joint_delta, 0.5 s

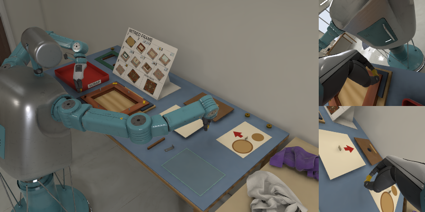R joints 118 77 -91 53 114 -68 -44, 570 -617 81, 4 2 -100, 96 29 4, 9, tips 16 30 124, 16 64 125, 7 45 63. L joints 125 37 -100 113 137 -69 -69, 395 79 77, 0 1 -100, 71 70 0, 10, tips 15 -29 124, 16 -63 125, 7 -45 63. Torso joints 126. Base. Camera -407 -1150 973, 62 52 -58, 64 -77 0

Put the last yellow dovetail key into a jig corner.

R500499500498500499500491t501512497i502488497m500500500 L500500500501499501500490t501488497i502512497m500500500 B502529434
